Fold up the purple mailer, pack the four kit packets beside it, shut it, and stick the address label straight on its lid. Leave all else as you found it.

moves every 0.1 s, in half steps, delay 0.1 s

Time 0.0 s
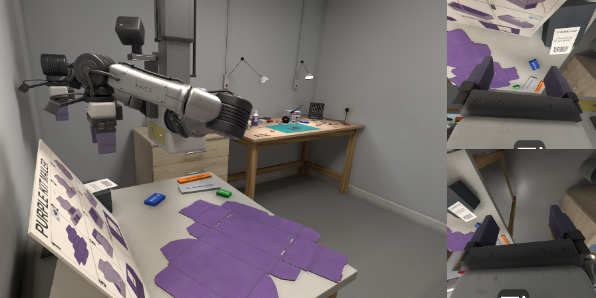C517 R350549489500600500447500585094e321515565 L422550409500600500447500585094e500529414

hold
B499500504
B498500514
B496500527
B493500541
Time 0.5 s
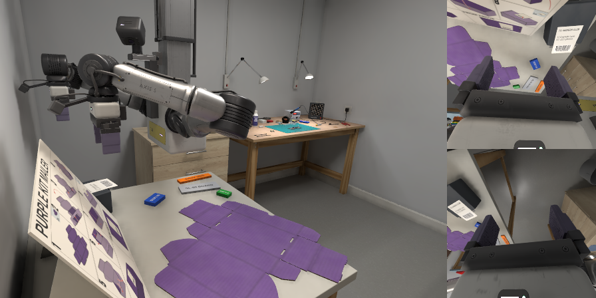C517 R353549486500600500444500583094e322515561 L428550408500600500444500583094e506529417

B491500553
B490501563
B488502571
B487502575
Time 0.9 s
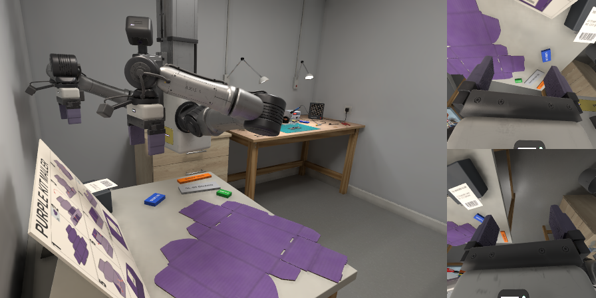C517 R370549473500600500430500572094e326515541 L457550410500600500430500572094e532529432

B487502577
B488503578
B488504575
B489505569
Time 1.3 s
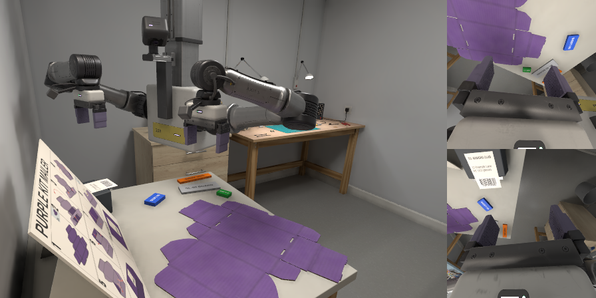C517 R392549463500600500417500556094e334515524 L490550418500600500418500557094e556529451

B491505560
B493504550
B495503538
B497502525
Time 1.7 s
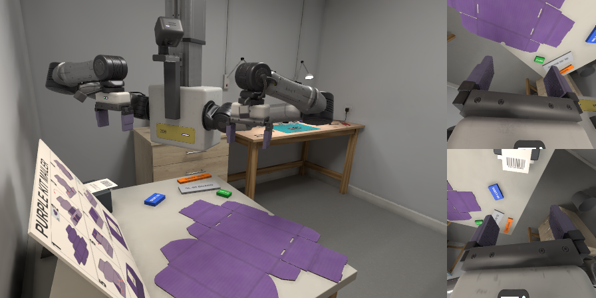C517 R413549457500600500409500542094e346515505 L517550429500600500409500542094e577529474

B498501512
B500500508
B500500515
B500500529
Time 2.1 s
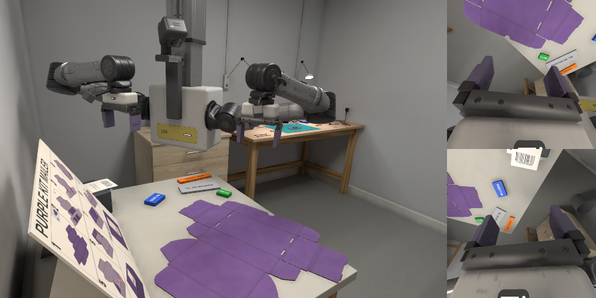C517 R418549455500600500407500537094e350515499 L523550432500600500407500537094e583529482

B500500542
B500500553
B500500562
B500500570
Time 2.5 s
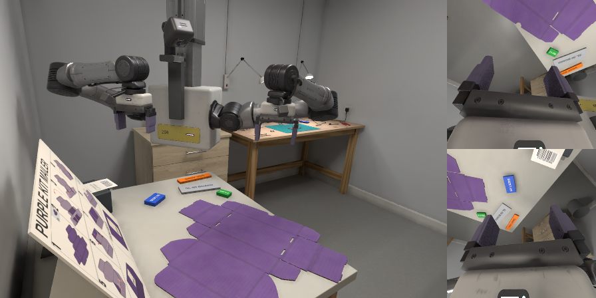C517 R431549451500600500403500526094e357515489 L539550442500600500403500526094e591529496

B500500576
B500500578
B500500579
B500500578
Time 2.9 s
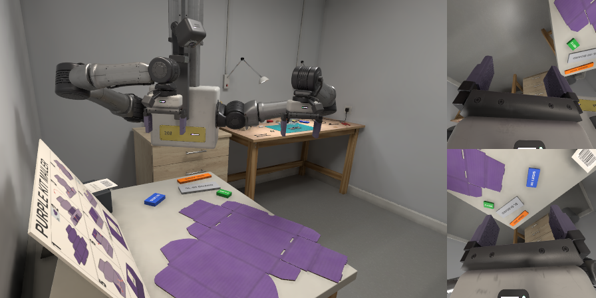C517 R459549449500600500400500501094e380515466 L566550466500600500400500501094e603529535

B500500575
B500500570
B500500562
B500500553
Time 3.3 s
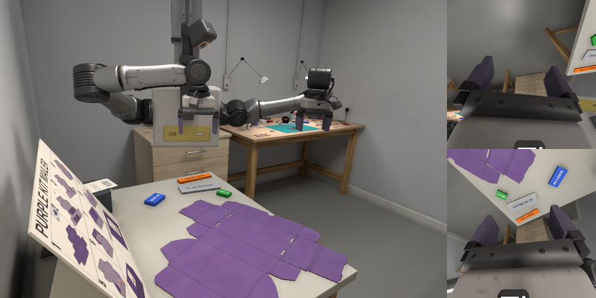C517 R482549453500600500402500480094e401515452 L583550491500600500402500481094e606529566

B500500542
B500500529
B500500516
hold
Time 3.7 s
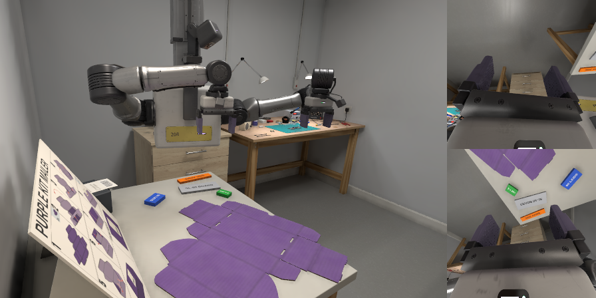C517 R492549456500600500404500471094e412515448 L589550504500600500404500471094e604529580

hold
hold
hold
hold
R509528471500514500468 L491510482500516500460e500494485
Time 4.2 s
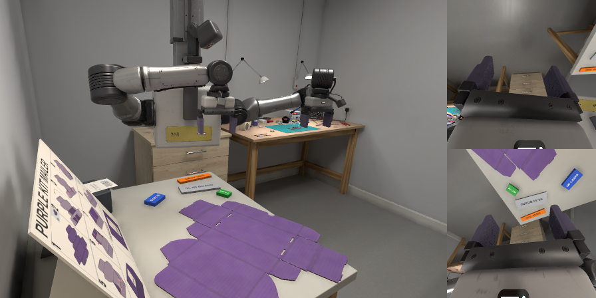C517 R492549456500600500404500471094e412515448 L589550504500600500404500471094e604529580

R517554444500530500500 L482520463500532500460e502492467
R521568429500538500500 L480526454500540500460e502492458
R521566430500536500500 L480524454500540500500
R521568430500536500500 L478524454500540500460
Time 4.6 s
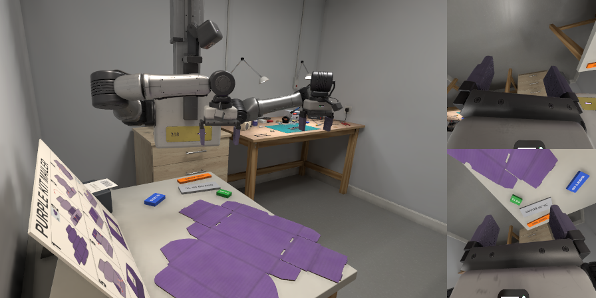C517 R495560444500600500400500491087e415522446 L585554496500600500400500493084e604527572

R523568430498536500500 L478524454498540500460
R523568428498538499500 L480524456498540500460
R521568430500538498500 L480524456500540500460
R519568431500536498500 L478524456500540500460
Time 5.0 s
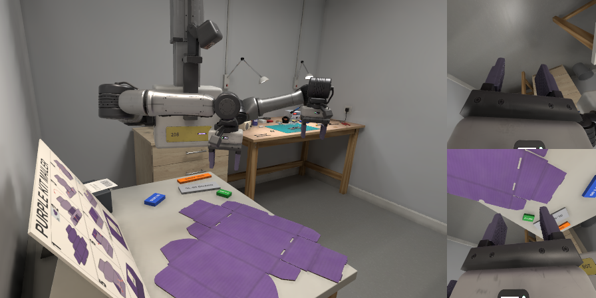C517 R500574430500600500402500518062e420530445 L581559487500600500402500522048e603523563

R520568433498536500500 L478524454500540500460
R518572442498536500500 L480524454500540500465e490484455
R515576455500536500500 L480524456500538500500e489484455
R509578471500534498500 L478524456498538500500e489488455
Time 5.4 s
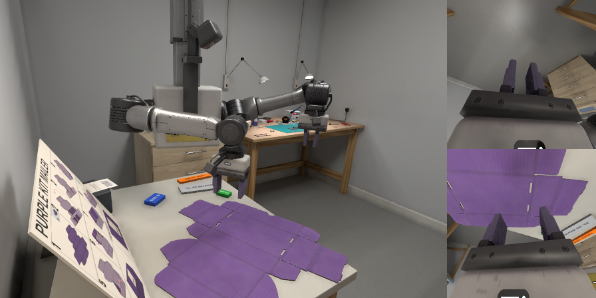C517 R504588417500600501410499543062e428540445 L577565477500600500413500550012e601520554

R507570486498528499500 L478526456498540500500
R503544495498516500500 L478524454500540500500
R501516498500506500500 L478524456500540500500
L480524456500540500500
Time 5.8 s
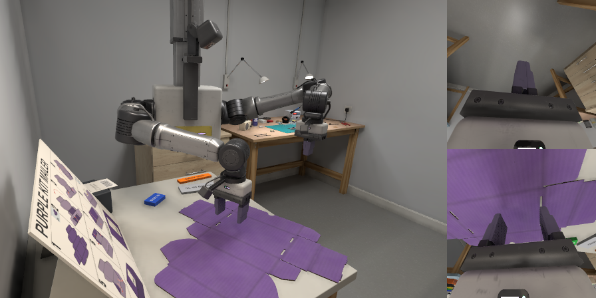C517 R505600414500600500418500557062e430545446 L572570468500600500431500572000e599519543

L480526456500540500500
L478524454498538500500
L478524454498538500500e482502453
L480524454500540500500e479502452
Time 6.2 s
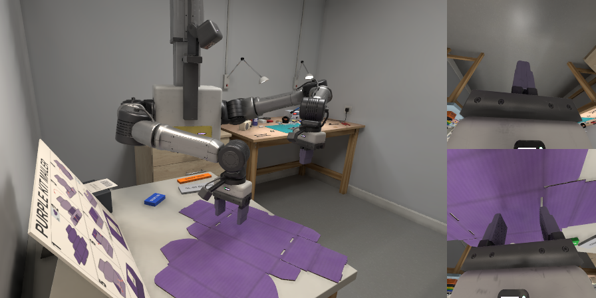C517 R505600414500600500418500557062e430545445 L567575458500600500454500589000e595520533

L480524456500540500500e479506452
L478524456500540500500e480508454
L478524456500538500500
L478526454500538500500
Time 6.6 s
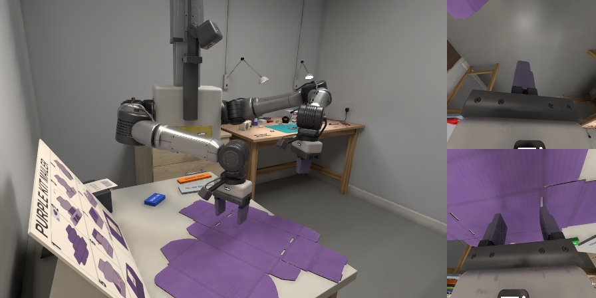C517 R505600414500600500418500557062e430545445 L563580449500600500482500598000e591522523

L480526456498540500500
L481524457498540500500
L481526459500540500500
L482530463500540500500
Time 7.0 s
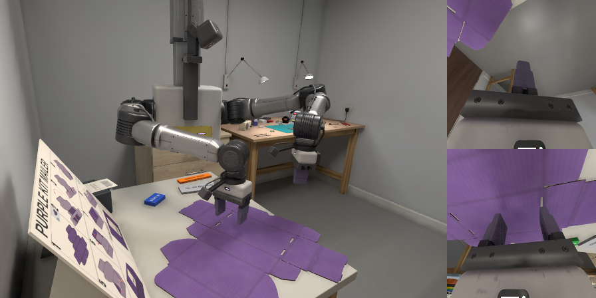C517 R505600414500600500418500557062e430545445 L559585441500600500507500600000e588525516

L486534469500540500500e479516468
L490538476498538500500
L491542480498538500500
L493546487500540500500
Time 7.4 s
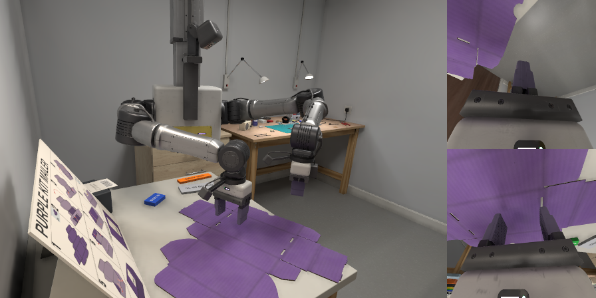C517 R505600414500600500418500557062e430545445 L556592434500600500536500593000e583529509

L496548493500538500500
L500532498500524500500
hold
hold
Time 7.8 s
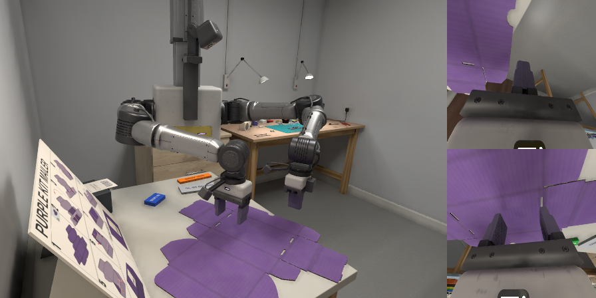C517 R505600414500600500418500557062e430545445 L555601432500600500557500582000e582535506

hold
R500532500 L497524497
R500560500 L494546493e493520489
R498566500 L495550495500498500500e490518484
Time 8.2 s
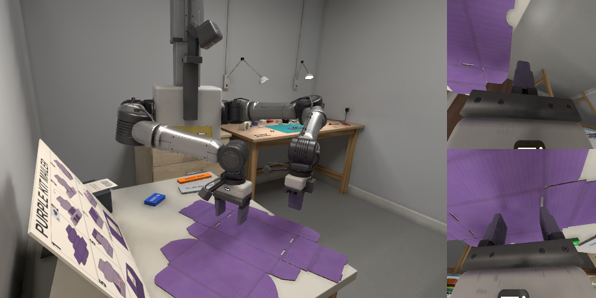C517 R505602414500600500418500557062e430546445 L555602432500600500558500582000e582535506

R498546499 L495536495
R500524498 L493522489
L492510486
L491502488
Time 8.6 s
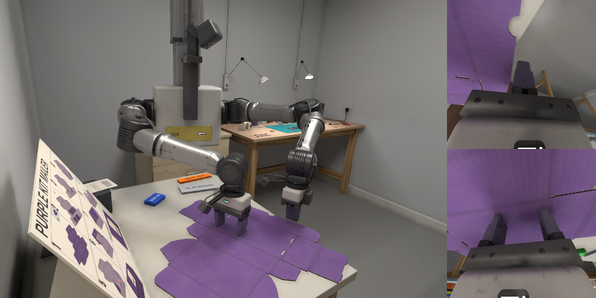C517 R505610414500600500418500557062e430550446 L554610430500600500557500582000e580539503

L492500492
L492494494
L493490496
L493482496
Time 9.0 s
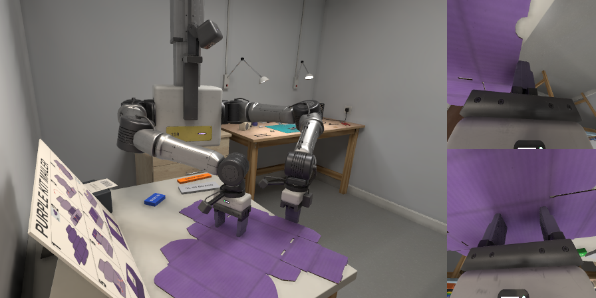C517 R505610414500600500418500558062e430550446 L553610428500600501557499582000e579539501

L490478494
L487470491
L487466489
L483464484
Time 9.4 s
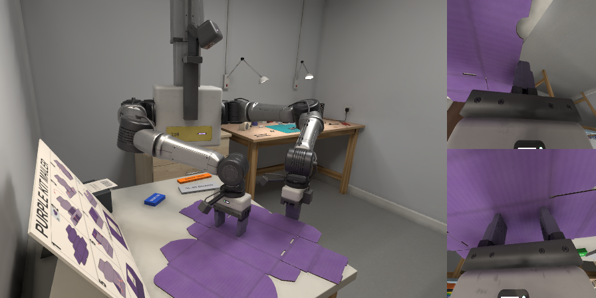C517 R505610414500600500419500558062e430550446 L553606427501600501557499582000e578537501

L479466481
L478472479
L476480479
L476488477
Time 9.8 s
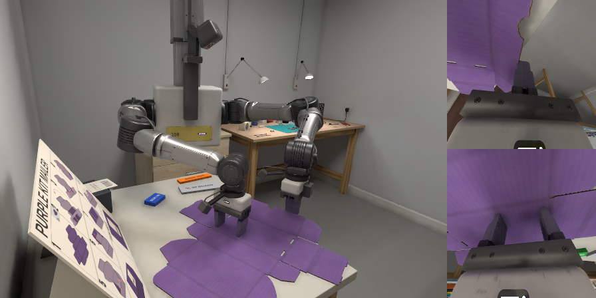C517 R505610413500600500419500558062e430550446 L550600424501600501557499582000e575536499

R499524504500496500500 L473494476
L470500471e469500475
L469506467e463504470
L468508465e461510469
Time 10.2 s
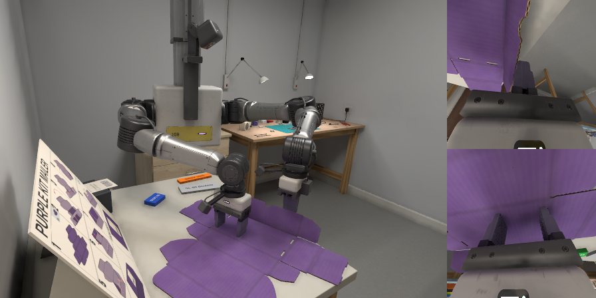C517 R505610413500600500419500558062e431550446 L546597418500600501557500582000e569535494

L471512466e462514473
R497524503 L473516468e462518473
L476522471e462518473
L482526478
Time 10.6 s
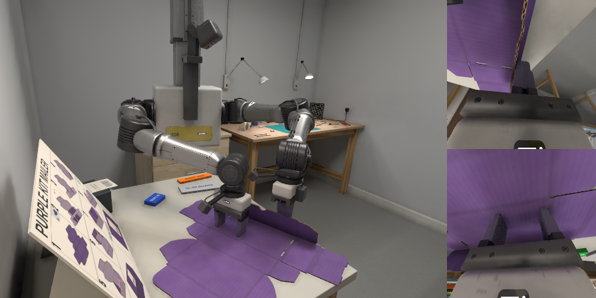C517 R505610413500600500419500558062e431550446 L541599411500600500557500582000e561538488

L485528483
L492522492
L501510504498500500500
L522490527487500507500
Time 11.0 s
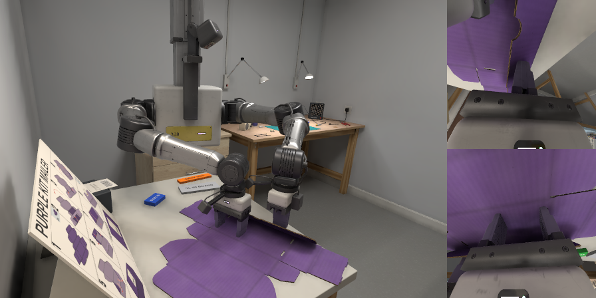C517 R505610413500600500419500558062e431550446 L539602408500600500557500582000e558540486

L541470554475500517536
L543444561468500521500
L527430547470500520500e591468590
L509448527481500513500e549476555
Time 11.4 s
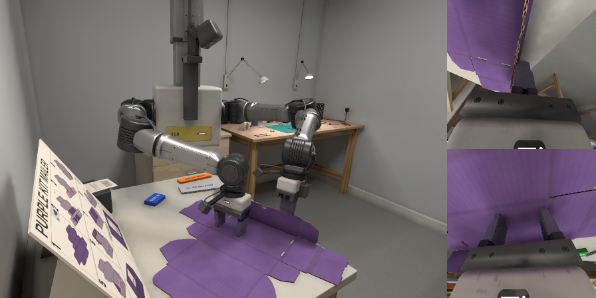C517 R505610413500600500419500558062e431550446 L545594417489598483556521580000e579534503

L503480512
hold
L500502502500500502500
L499502502
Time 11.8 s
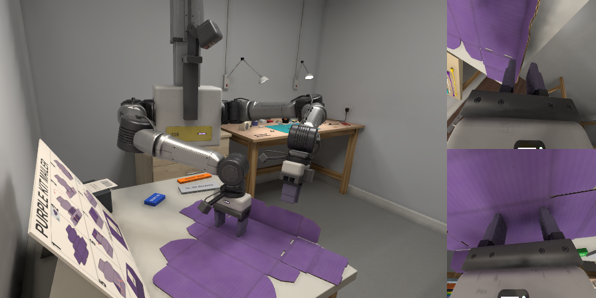C517 R505610413500600500419500558062e431550446 L546589419485596477555527579027e581533506

hold
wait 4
L499504504
hold
hold
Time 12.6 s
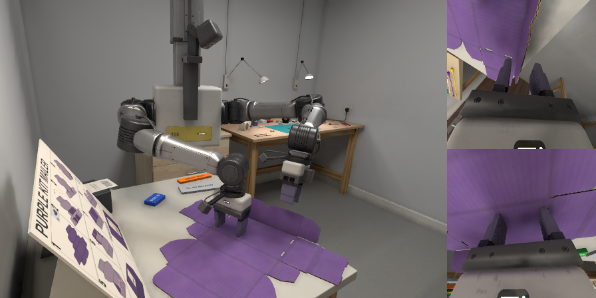C517 R505610413500600500419500558062e431550446 L546589419484596477555528579036e582534506

hold
R492480508 L501518498495502503500
R483440513 L500534492489504507500
R461416525500494498500 L495552487491504506500
